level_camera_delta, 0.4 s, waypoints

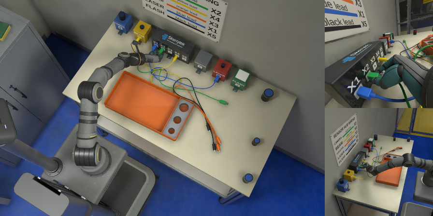R -62 1576 876, 42 53 73, 86 0 -50, 4, tips 11 27 104, 13 50 106, 6 38 53. Base. Camera 1619, -3 94 34, 100 3 0

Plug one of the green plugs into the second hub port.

R499500500500500500504t500497499i500503499m500500500
